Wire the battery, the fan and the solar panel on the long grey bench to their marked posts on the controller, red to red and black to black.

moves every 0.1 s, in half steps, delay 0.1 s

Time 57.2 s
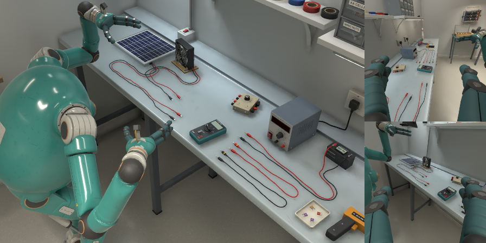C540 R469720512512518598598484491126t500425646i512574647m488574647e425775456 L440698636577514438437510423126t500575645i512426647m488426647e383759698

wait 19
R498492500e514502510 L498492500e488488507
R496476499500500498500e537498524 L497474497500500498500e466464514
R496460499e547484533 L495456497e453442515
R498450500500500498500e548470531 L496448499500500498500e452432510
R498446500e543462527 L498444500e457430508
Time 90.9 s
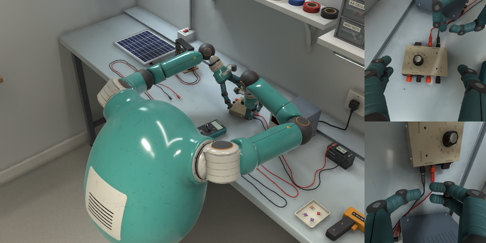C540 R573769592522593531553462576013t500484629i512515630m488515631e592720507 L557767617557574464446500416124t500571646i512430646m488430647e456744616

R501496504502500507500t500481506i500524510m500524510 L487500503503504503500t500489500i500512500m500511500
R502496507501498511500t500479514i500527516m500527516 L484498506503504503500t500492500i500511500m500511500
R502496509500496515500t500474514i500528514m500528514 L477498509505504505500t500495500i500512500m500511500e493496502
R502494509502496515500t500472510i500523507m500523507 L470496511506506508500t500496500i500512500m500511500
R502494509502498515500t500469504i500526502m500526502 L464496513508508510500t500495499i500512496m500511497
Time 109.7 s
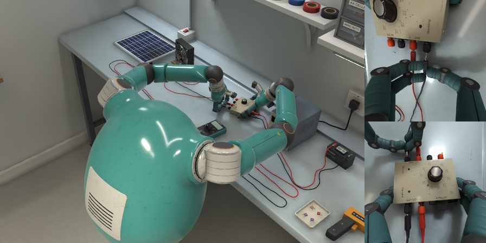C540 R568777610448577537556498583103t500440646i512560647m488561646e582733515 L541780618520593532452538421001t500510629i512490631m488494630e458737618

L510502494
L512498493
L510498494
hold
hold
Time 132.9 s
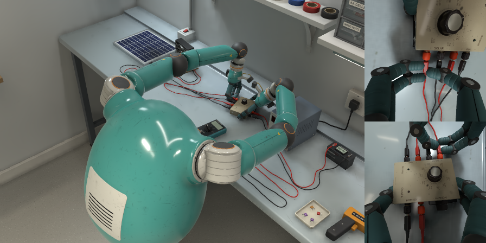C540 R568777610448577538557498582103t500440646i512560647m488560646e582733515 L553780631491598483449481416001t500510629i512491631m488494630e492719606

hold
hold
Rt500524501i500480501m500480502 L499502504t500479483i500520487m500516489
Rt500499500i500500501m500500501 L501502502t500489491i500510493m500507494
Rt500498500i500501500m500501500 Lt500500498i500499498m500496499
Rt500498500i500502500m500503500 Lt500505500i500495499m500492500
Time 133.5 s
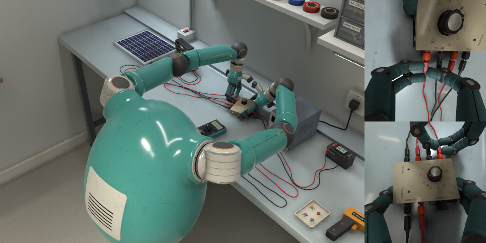C540 R568777610448577537556498583105t500439646i512561647m488561646e582732515 L553780631490598483450481416001t500511629i512491631m488494630e492719606

Rt500497500i500503500m500504500 Lt500506500i500494500m500491501
Rt500493500i500507500m500508500 Lt500505501i500494500
Rt500488500i500511500m500515500 Lt500504501i500498501m500498501
R500506500m500515499 L500500500
R500496500t500495500m500511499 L501490502i500501500
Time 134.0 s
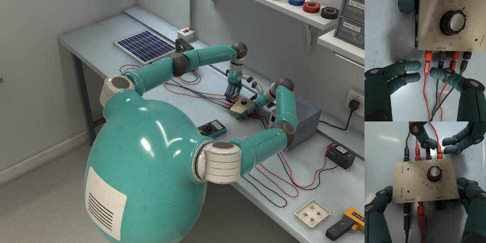C540 R567777610447577537556498583122t500430646i512569647m488569646e582732515 L553780631490598483450481416014t500516629i512485630m488485630e493719606

R498482500 L501480502t500501501
R498466500m500499500 L503468503505500497500t500499500
R497458497m500495501 L501458504512500495500t500498500
R492454490m500495501 L498450500517500490500
R488456481m500497501 L493446488522500487500
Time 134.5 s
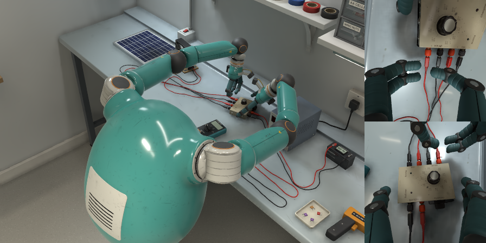C540 R567771610447577536556500583126t500425646i512574646m488577646e583730515 L553774632492599488449486415015t500517630i512485631m488485631e490715609

R483450469 L485448471524502487500
R477440459 L476452457524502486500
R474438454 L470456447524500486500
R474440456e525496467 L467454442527500484500
R478450464 L470452441527502484500
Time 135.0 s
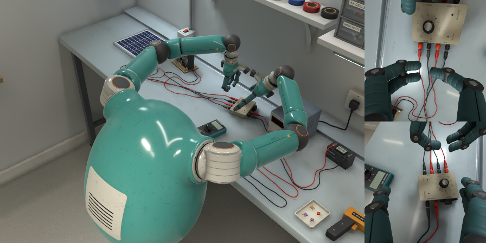C540 R562756600447577536556500583126t500425646i512574646m488574647e591727506 L549760624505599511449512415013t500516630i512485631m488485631e472711619

R486466476 L471454445524502486500
R493480488 L476462455519502488500
R497494495 L483476469512502493500
L492488483507500498500
L498496493
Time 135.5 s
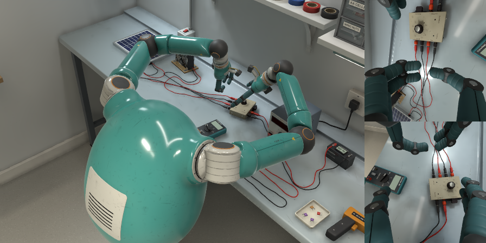C540 R559748594447577536556500583126t500425646i512574646m488574647e594726502 L542749612518593531451536421013t500516630i512485631m488485631e463706622

L500500498500500500500
hold
hold
hold
hold
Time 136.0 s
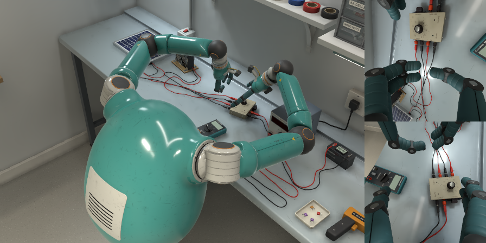C540 R559748594447577536556500583126t500425646i512574646m488574647e594726502 L542748611518593532451537421013t500516630i512485631m488485631e463705622

hold
hold
hold
hold
hold
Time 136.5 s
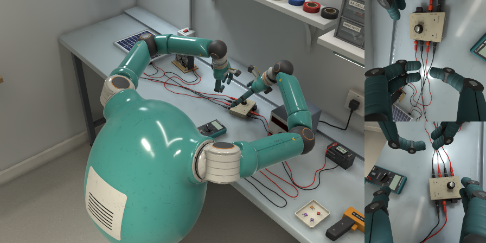C540 R559748594447577536556500583126t500425646i512574646m488574647e594726502 L542748611518593532451537421013t500516630i512485631m488485631e463705622

done
